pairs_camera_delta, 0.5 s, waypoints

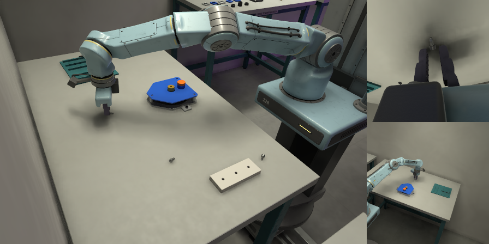R -242 -47 871, -6 78 62, 19 62 -76, 17. Base. Camera 543, 6 -78 -62

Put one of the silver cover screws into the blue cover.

position x=+0 y=+9 z=+4 rotation rx=-0.1 ry=+0.0 rz=-0.1 | base forward=+0 left=+0 turn_left=+0.0
